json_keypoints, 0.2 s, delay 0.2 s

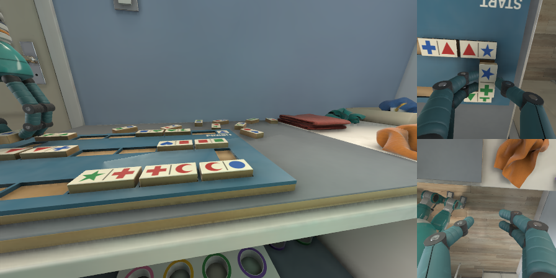R 335 -388 217, -1 0 -100, 37 -93 0, 44, tips 0 -31 146, 12 30 146, -12 30 147. L 400 394 64, -1 1 -100, -26 97 1, 25, tips 0 22 145, 12 -19 146, -12 -20 146. Base. Head 6 17. Camera 180 9 126, 95 10 -30, 10 -99 0
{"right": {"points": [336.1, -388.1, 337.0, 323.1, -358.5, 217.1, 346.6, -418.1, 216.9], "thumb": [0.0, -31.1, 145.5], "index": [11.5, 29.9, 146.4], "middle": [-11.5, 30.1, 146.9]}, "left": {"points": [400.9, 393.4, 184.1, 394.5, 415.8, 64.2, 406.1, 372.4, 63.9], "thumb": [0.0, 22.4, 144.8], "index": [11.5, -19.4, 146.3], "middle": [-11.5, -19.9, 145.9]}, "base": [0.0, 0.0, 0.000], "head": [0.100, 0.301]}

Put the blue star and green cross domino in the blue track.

{"right": {"points": [336.1, -388.1, 337.0, 323.1, -358.4, 217.0, 346.6, -418.2, 216.9], "thumb": [0.0, -31.1, 145.6], "index": [11.5, 30.4, 146.3], "middle": [-11.5, 30.2, 146.8]}, "left": {"points": [402.0, 391.7, 176.5, 396.2, 407.9, 56.8, 404.2, 378.8, 56.3], "thumb": [0.0, 12.2, 141.5], "index": [11.5, -11.9, 143.9], "middle": [-11.5, -13.5, 143.9]}, "head": [0.098, 0.301]}
